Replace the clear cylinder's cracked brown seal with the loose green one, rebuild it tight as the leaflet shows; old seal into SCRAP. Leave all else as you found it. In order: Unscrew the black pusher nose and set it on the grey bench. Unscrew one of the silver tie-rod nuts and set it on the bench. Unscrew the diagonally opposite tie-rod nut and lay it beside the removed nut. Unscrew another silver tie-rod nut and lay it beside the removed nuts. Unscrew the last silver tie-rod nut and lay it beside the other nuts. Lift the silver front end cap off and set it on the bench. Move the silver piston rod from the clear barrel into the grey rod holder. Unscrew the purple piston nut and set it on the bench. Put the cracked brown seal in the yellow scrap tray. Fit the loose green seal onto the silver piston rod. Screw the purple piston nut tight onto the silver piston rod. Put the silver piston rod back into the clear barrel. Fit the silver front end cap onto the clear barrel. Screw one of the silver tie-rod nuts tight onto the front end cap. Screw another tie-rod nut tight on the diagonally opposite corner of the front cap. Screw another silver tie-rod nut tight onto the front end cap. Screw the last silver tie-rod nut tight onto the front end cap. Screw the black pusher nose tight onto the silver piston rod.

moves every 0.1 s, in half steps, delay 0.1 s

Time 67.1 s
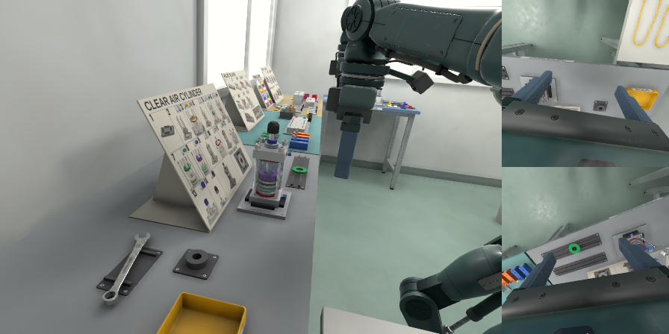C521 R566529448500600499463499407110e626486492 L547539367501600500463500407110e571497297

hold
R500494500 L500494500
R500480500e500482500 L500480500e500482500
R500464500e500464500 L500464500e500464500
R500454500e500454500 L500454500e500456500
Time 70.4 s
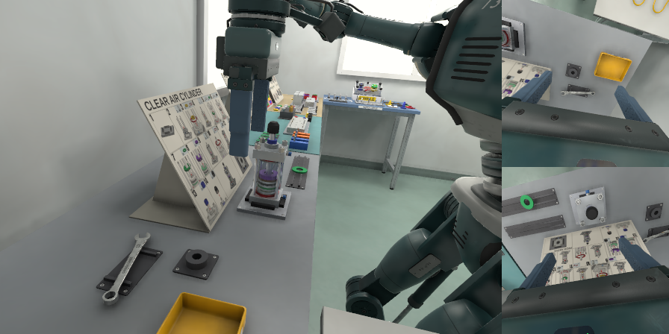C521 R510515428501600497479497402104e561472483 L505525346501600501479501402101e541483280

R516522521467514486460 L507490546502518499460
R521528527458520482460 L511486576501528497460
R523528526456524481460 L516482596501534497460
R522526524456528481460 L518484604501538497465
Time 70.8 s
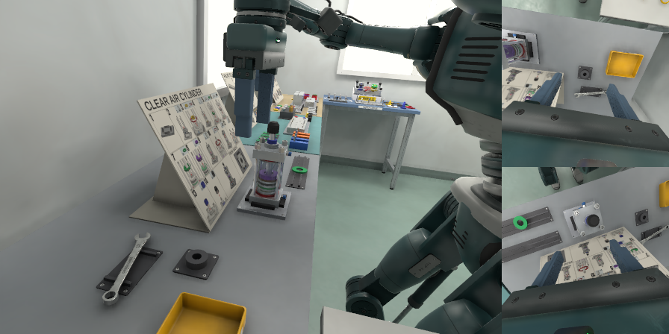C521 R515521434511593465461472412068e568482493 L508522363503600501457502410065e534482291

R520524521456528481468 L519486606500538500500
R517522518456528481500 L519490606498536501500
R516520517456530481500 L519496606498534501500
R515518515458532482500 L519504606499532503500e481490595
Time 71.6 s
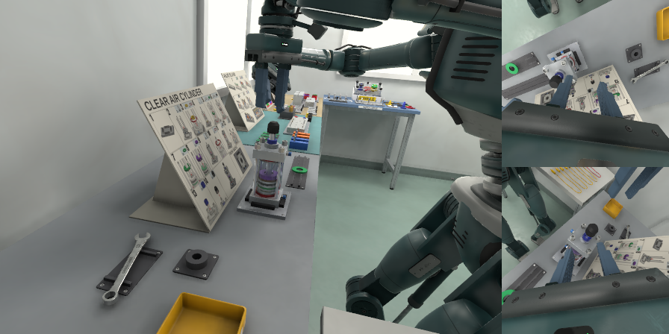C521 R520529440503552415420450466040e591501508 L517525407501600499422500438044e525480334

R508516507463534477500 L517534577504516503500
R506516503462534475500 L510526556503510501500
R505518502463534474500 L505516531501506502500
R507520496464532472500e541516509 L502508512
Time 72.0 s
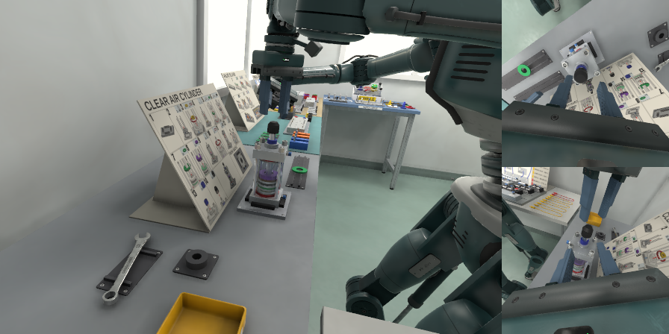C521 R522533441487527405408462502040e602507511 L519530420500600499417500445044e526482345

R508524489463530470500
R506530478464526467500
R506534469466522466500
R505528468472514474500
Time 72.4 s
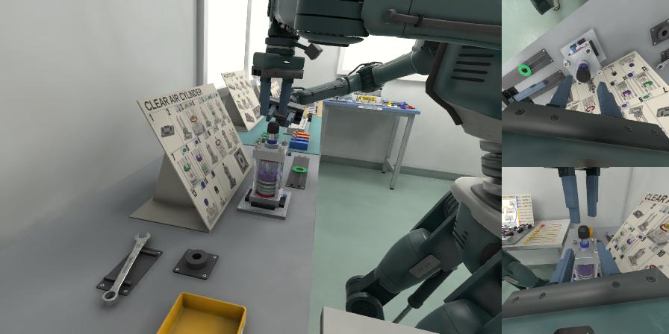C521 R523539437471506404405490528040e607513511 L520531420500600500417500445044e526483345

R504520473482508483500
R503510485
hold
R500498500500500500500
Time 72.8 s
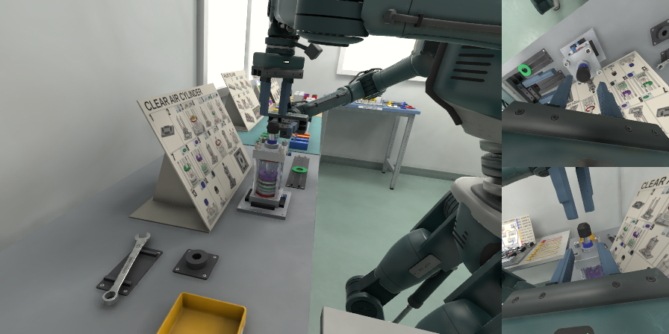C521 R524542433468500405405500532040e608516510 L520531420500600500417500445044e526483345

hold
R500500500
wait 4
L503522501500524500500
L505544502500546500500
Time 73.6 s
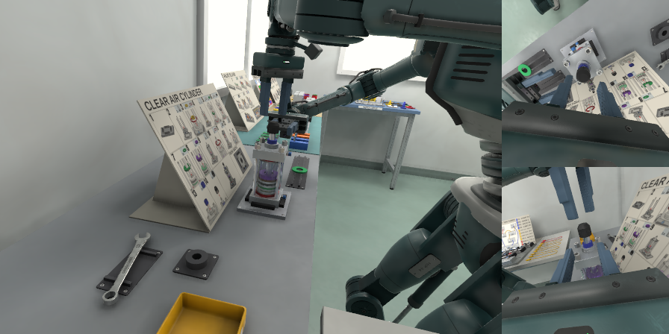C521 R524542433468500405405500532040e608516510 L520532420500600500413500451044e526483345

L504544500500544500500
L503532501500532500460
R502500499 L503518501500518500460
L500506500500506500462
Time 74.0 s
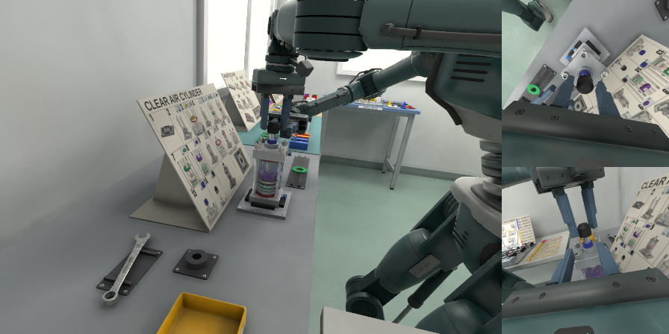C521 R524542433468500405405500532040e608516510 L521540421500600500403500475029e526487345

hold
hold
L500500500
R499500498 L500498500
R491498480 L500494500
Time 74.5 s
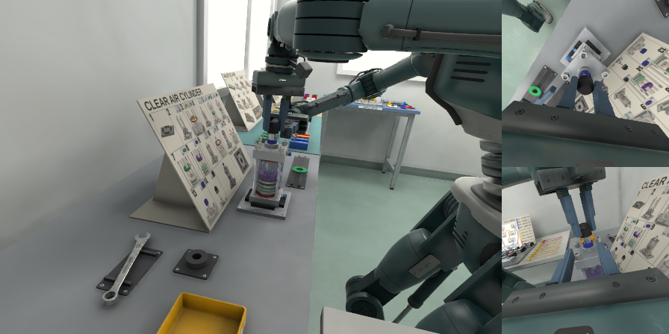C521 R524542433468500405405500532040e608516510 L521540420500600500403500475027e526487345

R484498458 L500490500
R480498447 L500488500
R479498445 L500488500
R482498455
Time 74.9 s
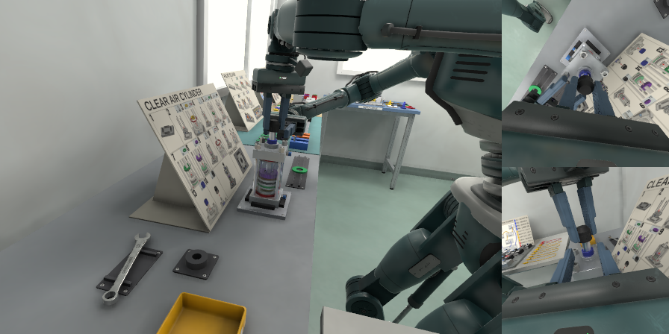C521 R520541423468500405405500532040e602520506 L521538420500600500403500475027e526486345

R487498468500500500460 L500492500
R493498483
hold
hold
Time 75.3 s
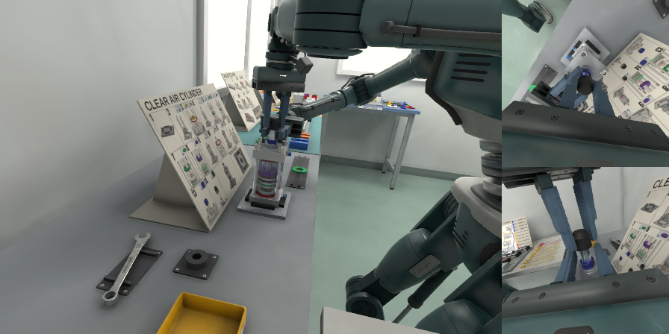C521 R518541418468500405405500532022e600521505 L520538420500600500403500475027e526486345

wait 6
L502498499
hold
hold
R500500500 L502498499500454500500
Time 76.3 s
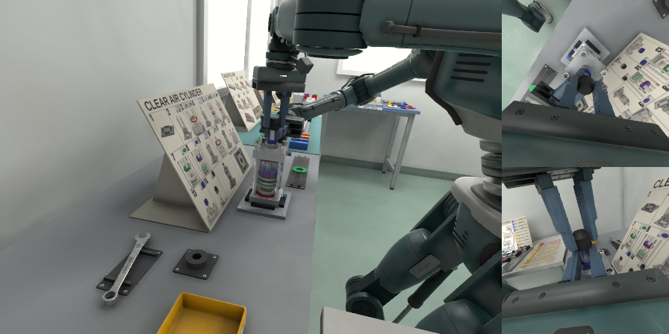C521 R518541418468500405405500532015e600521505 L521538420500600500403500475027e526486345

L502498499500408500500
L501498502502392499500
L501498502502390499500
L501496502503392501500
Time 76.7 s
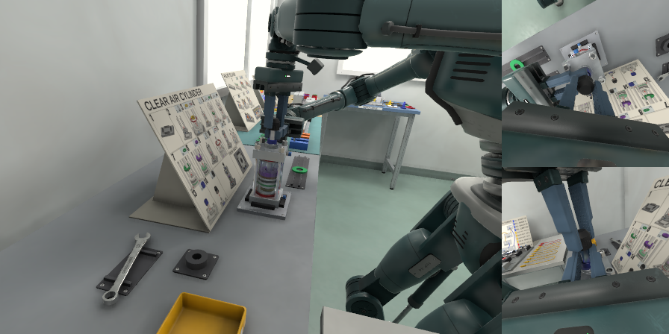C521 R518541418468500405405500532015e600521505 L521538420500600500439500421027e526486345

L503498501501390502500
L502498499503390501500
L500498500503392501500
L500498500503392501500
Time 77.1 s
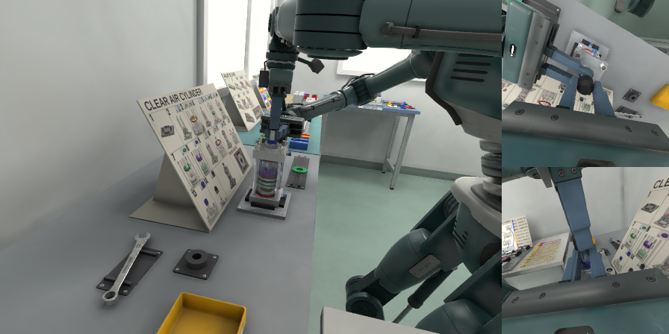C521 R518541418468501405405500532015e600521505 L521538420500600500527500404027e526487345

L501498502503392501500
L501498502503390501500
L501498502503390501500
L500498500501392502500
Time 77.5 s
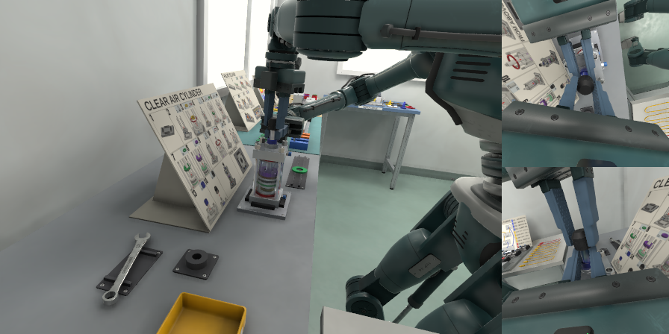C521 R518541418468500405405500532015e600521505 L521538420501600500585499447027e526487345

L500498500501392502500
L500498500502390504500
L500498500502392504500
L500498500502392504500
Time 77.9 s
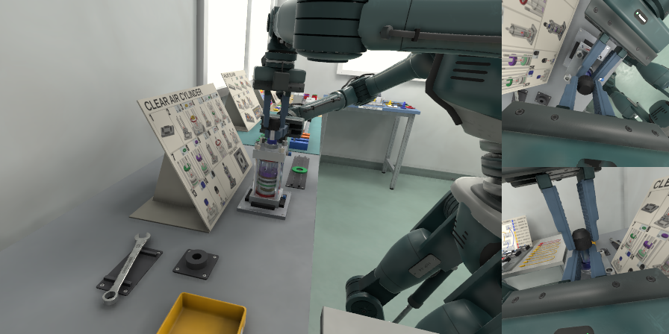C521 R518541418468500405405499532015e600521505 L521538420501600500597499526027e526487345

L500498500501390502500
L500498500501390502500
L500498500501392502500
L500498500501392502500
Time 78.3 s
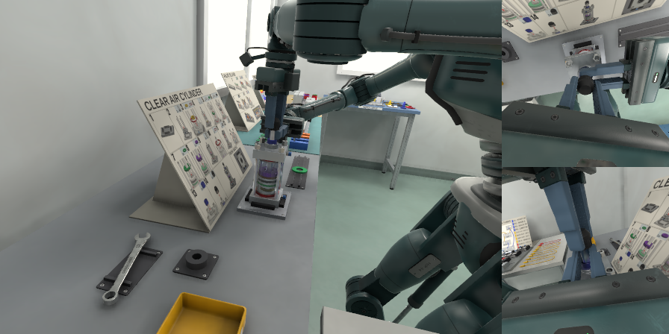C521 R518541418468500405405500532015e600521505 L521537420501600500536499593027e526488345

L502498499501390502500
L502498499500390500500
L501498502500392500500
L501498502500392500500
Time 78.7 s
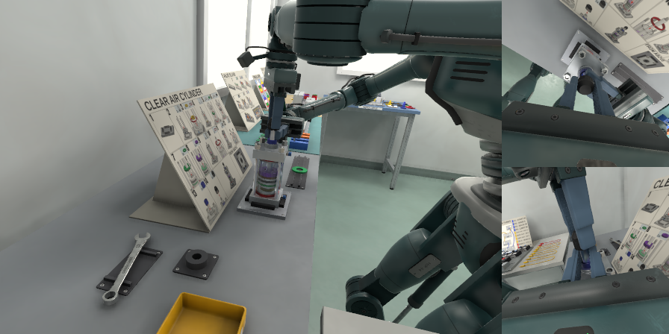C521 R518541418468500405405500532015e600521505 L521537420500600500465500594027e526488345

R500500500500500500500 L503498501501390502500
L502498499501392502500
L500500500502398499510
L500500500502436499500
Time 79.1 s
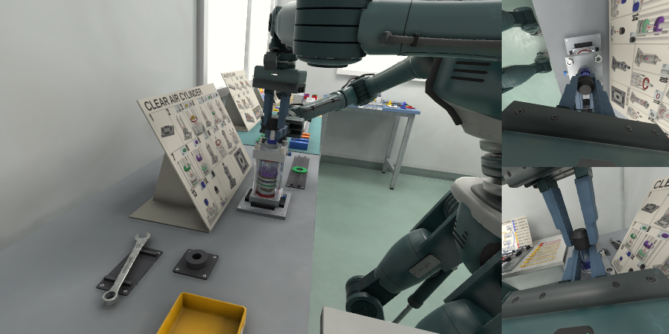C521 R518541418468500405405500532015e600521505 L521537420500600500408500538027e526489345

hold
hold
L500500500500508500500
L500500500498550501500
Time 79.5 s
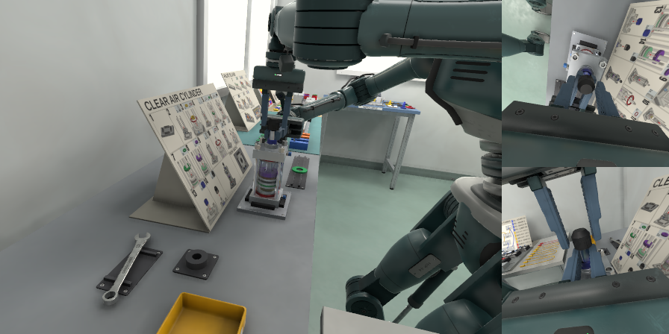C521 R518541418468500405405500532015e600521505 L521537421500600500402500521037e526489345

L500500500498594501500
L500500500500612500500
L500500500500616500500
L500500500498618501500
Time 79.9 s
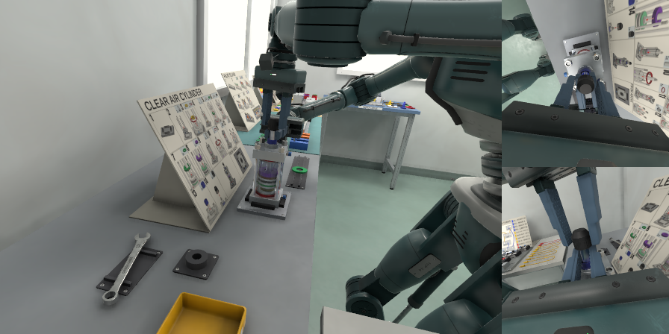C521 R518541418468500405405500532015e600521505 L521537421500600500438500579037e526488345

L502500499498618501500
L502500499497618499500
L500500500497616499500
L500500500500616500500
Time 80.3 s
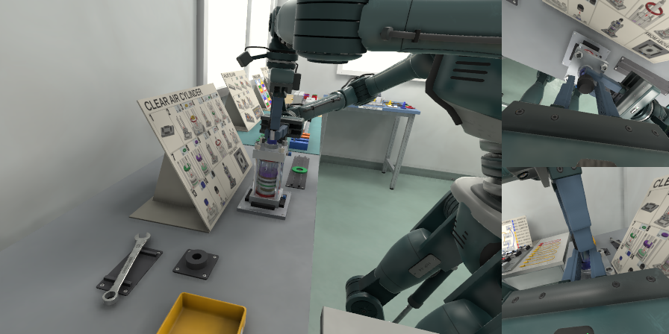C521 R518541418468500405405500532015e600521505 L521537420500600500523500597037e526487345

L500500500500616500500
L499498498498616501500
L500498500498618501500
L500500500497618499500
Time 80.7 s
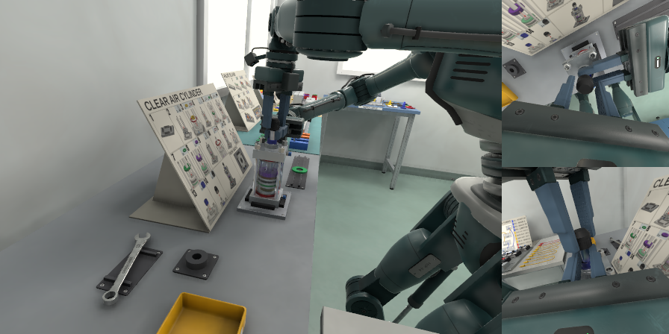C521 R518541418468500405405500532015e600521505 L521537420500600500594500533037e526486345

L500500500497616499500
L500500500499616498500
L502500499500618500500
L500500500500618500500
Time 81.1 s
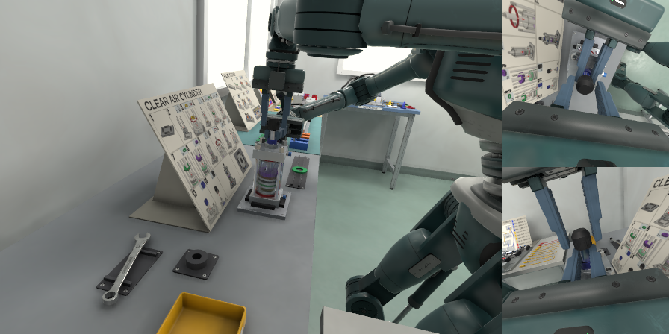C521 R518541418468500405405500532015e600521505 L521537420500600500585500447037e526486345

L500500500498616501500
L500500500497616499500
L500500500497616499500
L500500500500618500500
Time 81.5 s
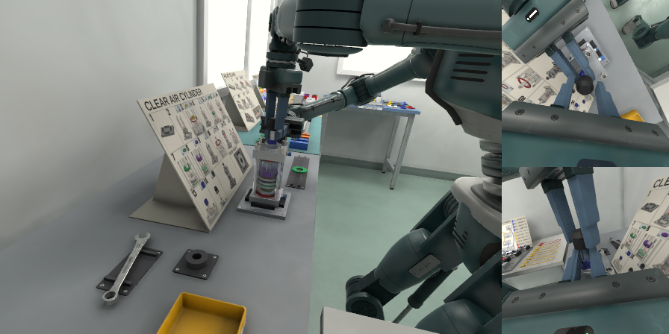C521 R518541418468500405405500532015e600521505 L521537420500600500523500403037e526485345

L501498502500618500500
L500498500497616499500
L500500500497608499463
L500500500500568500500
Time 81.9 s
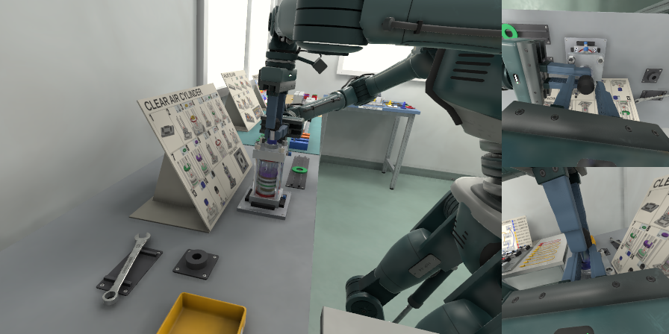C521 R518541418468500405405500532015e600521505 L521537420500600500439500421037e526485345

L502500499
hold
L500500500500492500500
L500500500500450500500
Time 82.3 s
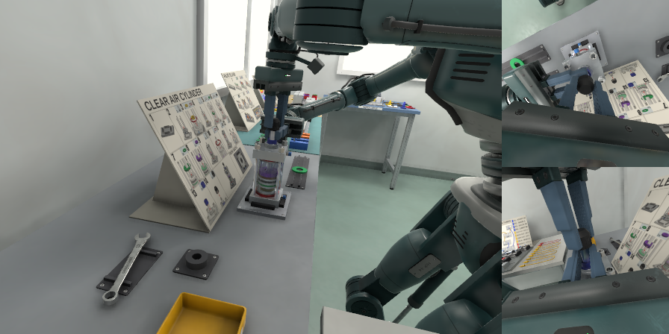C521 R518541418468500405405500532015e600521505 L521537420500600500425500434027e526485345

L500500500500406500500e499506503
L502500499502388499500
L502500499503384501500
L500500500501382502500
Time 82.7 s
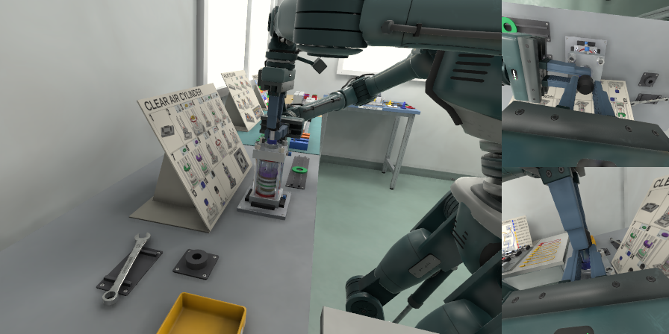C521 R518541418468500405405500532015e600521505 L521537420500600500485500401027e526486345

L501500502502384499500
L500500500503382501500
L500500500503382501500
L500500500501384502500
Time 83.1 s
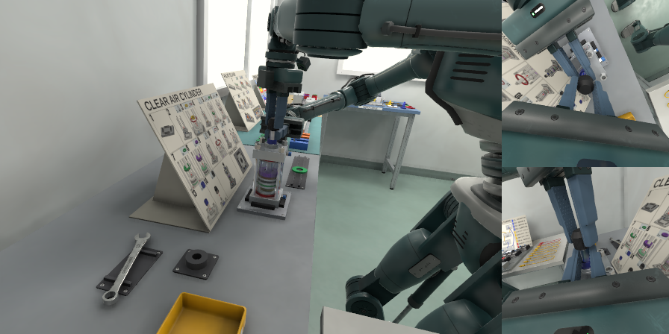C521 R518541418468501405405500532015e600521505 L521537420500600500568500427027e526486345

L500500500501384502500
L500500500501384502500
L500500500501382502500
L500500500502382504500
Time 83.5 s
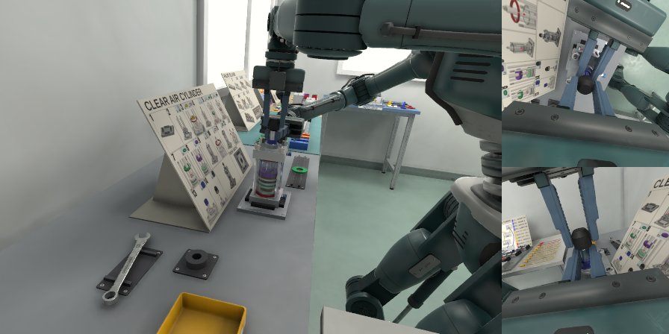C521 R518541418468500405405500532015e600521505 L521537420501600500598499518027e526487345

L500500500502384504500
L500500500501382502500
L500500500501382502500e501510502
L502500499501384502500
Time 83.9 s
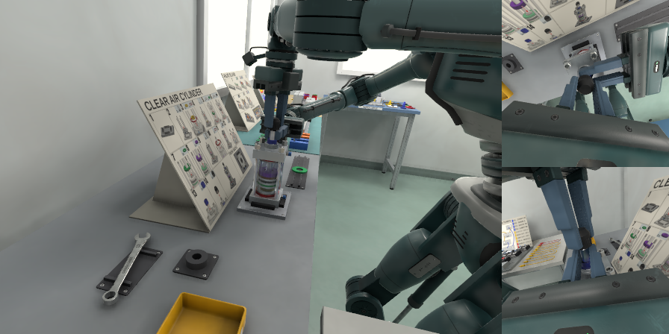C521 R518541418468500405405500532015e600521504 L521537421501600500557499582027e526488345

L502500499500384500500
L500502500500384500500
L500500500500382500500
L502500499500382500500
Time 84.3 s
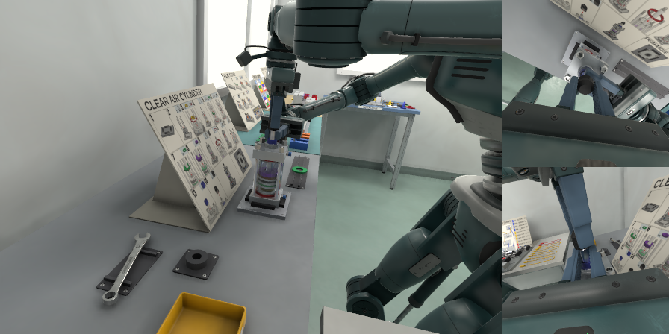C521 R518541418468500405405500532015e600521504 L520537420500600500461500592027e526489345

L502500499500384500500
L503500501501382502500
L501500502501390502500
L500500500500432500500
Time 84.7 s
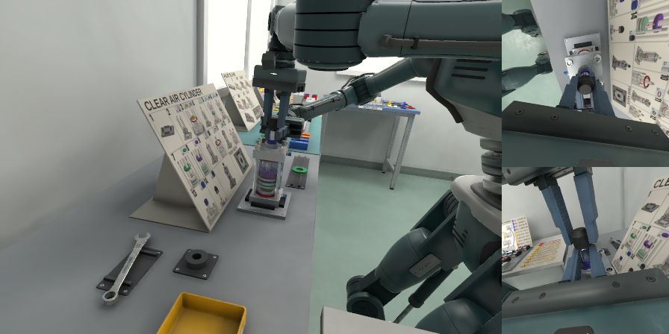C521 R518541418468500405405499532015e600521504 L521537420500600500408500539027e526490346

L500500500500478500500
hold
hold
L502500499500500500510
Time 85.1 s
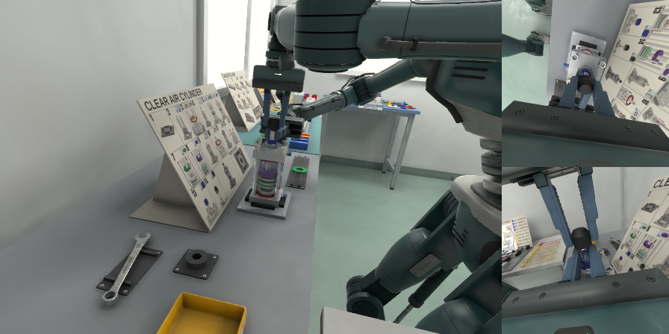C521 R518541418468500405405500532015e600521504 L521537420500600500402500520027e527490346

hold
L500500500
hold
L500500500500526500500
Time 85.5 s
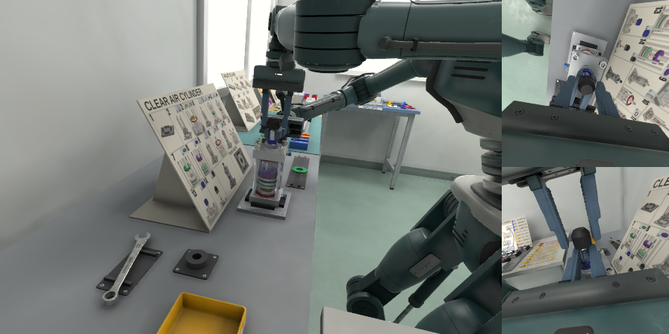C521 R518541418468500405405500532015e600521504 L521537420500600500402500520037e527490346

L500500500500574500500
L500500500500606500500
L500498500498616501500
L500498500498616501500
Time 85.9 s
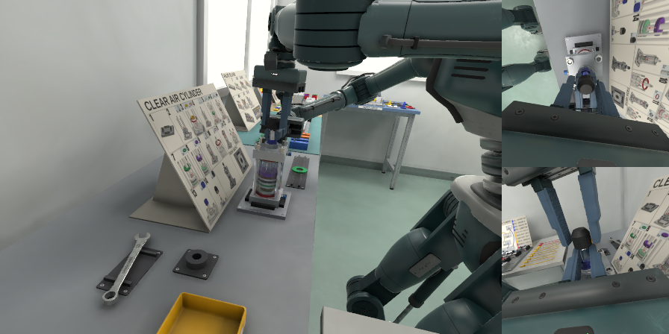C521 R518541418468500405405500532015e600521504 L521537420500600500430500572037e526489345

L500500500498616501500
L500500500498616501500
L500500500499616498500
L500500500499618498500
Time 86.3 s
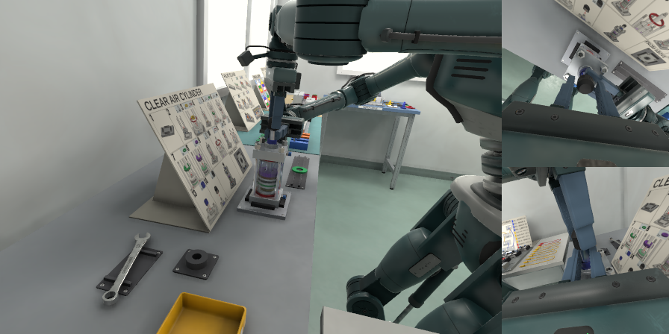C521 R518541418468500405405500532015e600521504 L521537421500600500522500597037e526487345

L500500500498618501500
L500498500498618501500
L500498500500616500500
L500500500500616500500
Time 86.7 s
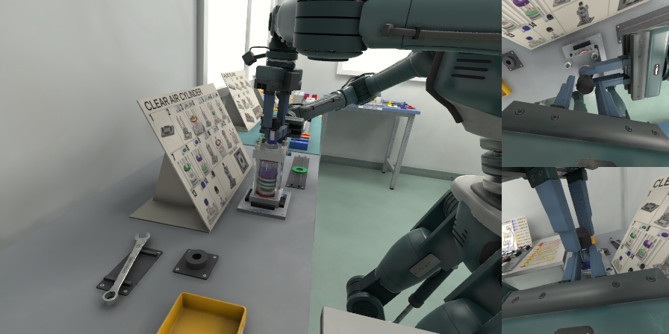C521 R518541418468500405405500532015e600521504 L521537421500600500585500553037e526486345

L502500499498616501500
L502500499497616499500
L500500500497618499500
L499500498498616501500
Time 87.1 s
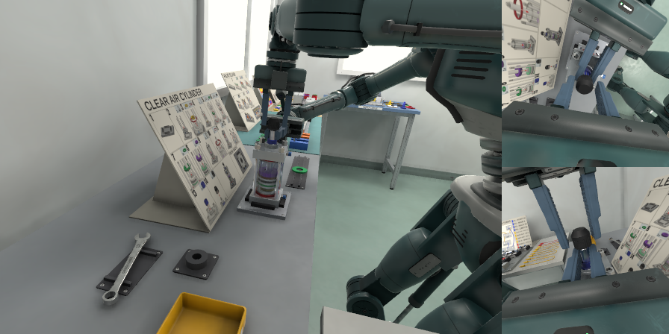C521 R518541418468500405405500532015e600521504 L521537420500600500594500467037e526486345

L500500500500616500500e499504498
L500500500499618498500
L500498500497618499500
L500498500498616501500
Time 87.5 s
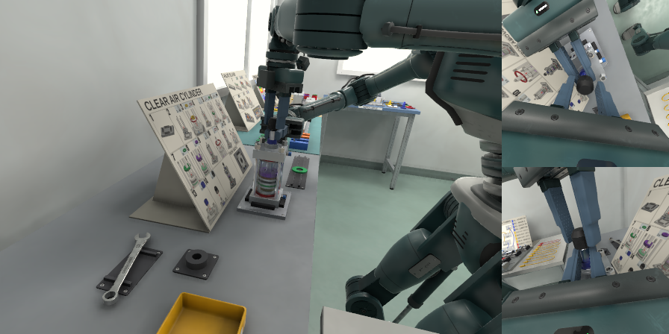C521 R518541418468500405405500532015e600521505 L521537420500600500533500406037e526486345

L500500500498616501500
L500500500498616501500
L500500500497618499500
L502500499499590498463
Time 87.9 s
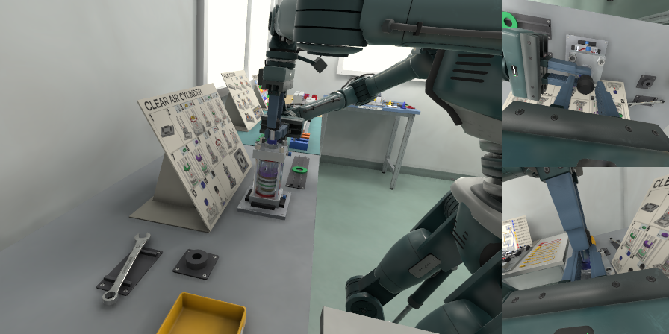C521 R518541418468500405405500532015e600521505 L521537420500600500438500421037e526485345

L502500499500542500500
L500500500
hold
L500500500500500500500
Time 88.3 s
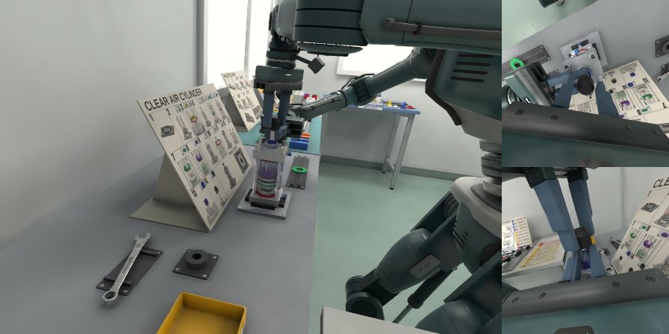C521 R518541418468500405405500532015e600521505 L521537420500600500425500434036e526485345

hold
hold
hold
L501500502500474500500
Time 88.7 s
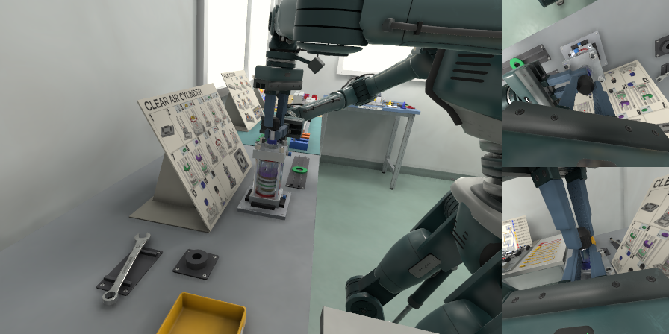C521 R518541418468500405405500532015e600521505 L521537420500600500425500434027e526485345

L500500500502426499500
L500500500503394501500
L500500500503384501500
L500500500502382499500
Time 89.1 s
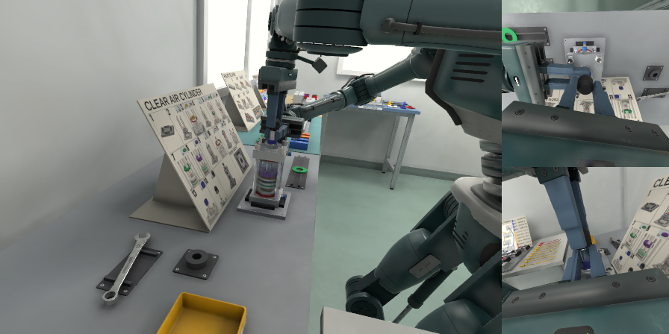C521 R518541418468501405405500532015e600521505 L521537420500600500474500403027e526485345

L500500500502382499500
L500500500503384501500
L500500500503384501500
L500500500503384501500
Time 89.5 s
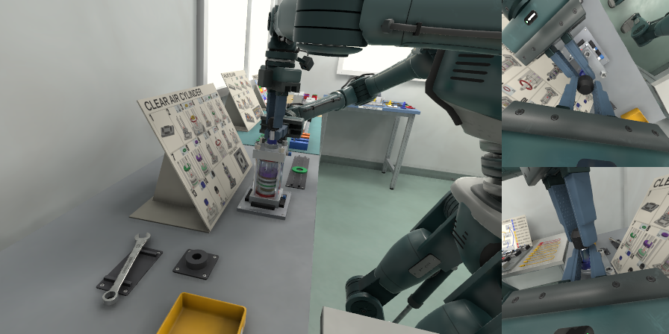C521 R518541418468501405405500532015e600521505 L521537420501600500567499426027e526486345

L500500500503382501500
L500500500501384502500e501508497
L500500500501384502500
L500500500501382502500
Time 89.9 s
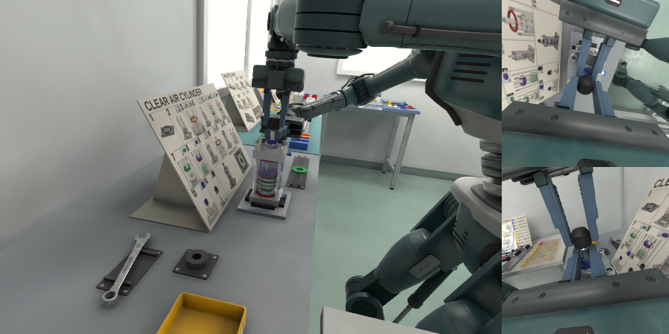C521 R518541418468500405405499532015e600522505 L521537420501600500600499495027e526487345

L500500500502382504500
L500500500502382504500
L502500499501384502500
L502500499500384500500
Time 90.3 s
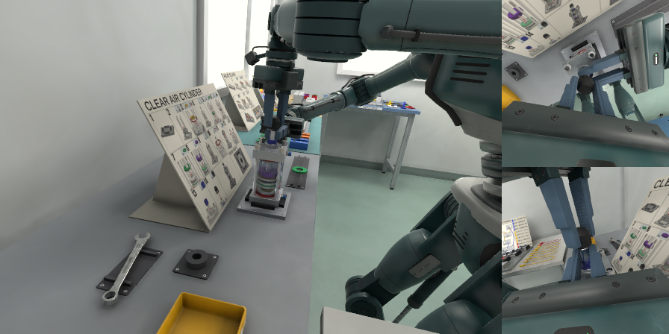C521 R518541418468500405405499532015e600522505 L521537420500600501566499575027e526487345

L500500500500382500500
L502500499500384500500
L502500499501382502500
L502500499501384502500
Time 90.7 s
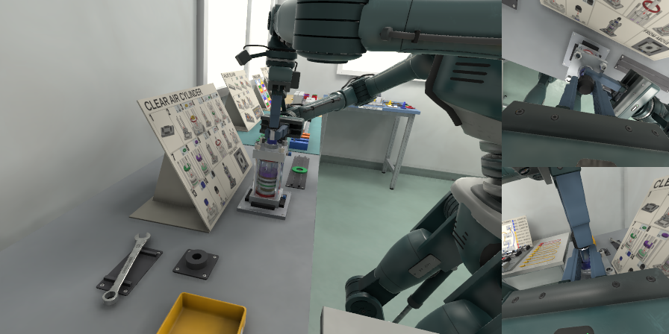C521 R518541418468500405405500532015e600522505 L521537420500600500483500599027e526487345

L501500502502382499500
L501500502502382499500
L503500501502384499500
L502500499503410501510
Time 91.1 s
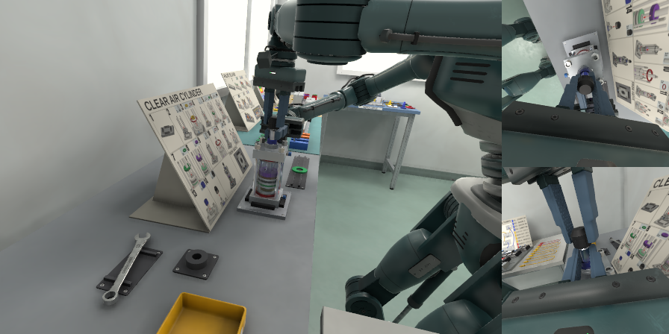C521 R518541418468500405405500532015e600521505 L520537420500600500413500549027e526488345

L500500500501456502509
L500500500
hold
L500500500500528500500
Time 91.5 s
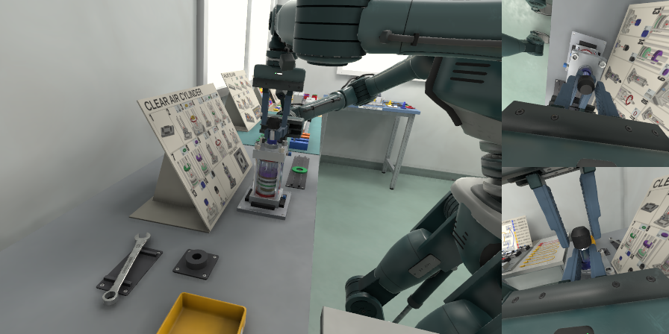C521 R518541418468500405405500532015e600521505 L521537420500600500402500520036e526488345

L500500500499574498500
L500500500499606498500
L500498500500616500500
L500498500498618501500
